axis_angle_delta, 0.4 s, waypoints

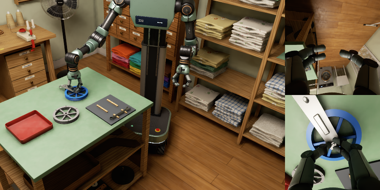R 526 -438 52, 0 0 -100, -67 75 0, 2, tips 0 -11 145, 12 8 147, -12 8 147. L 442 272 137, 38 0 -93, 42 89 17, 32, tips 0 25 129, 12 -24 131, -12 -24 130. Base. Camera 1990 300 1087, -82 -15 -56, -20 98 4

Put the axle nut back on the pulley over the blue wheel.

right position: -0.2 -0.1 -0.1; rotation: 0.00 0.00 -1.00 54.8; gripper: 0.0; thumb: 0.0 0.5 -0.2; index: 0.0 -0.4 -0.2; middle: 0.0 -0.4 -0.1
left position: 0.0 0.0 0.0; gripper: 3.2; thumb: 0.0 0.0 0.0; index: 0.0 -0.1 0.0; middle: 0.0 -0.1 0.0
base: 0.0 0.0 0.0
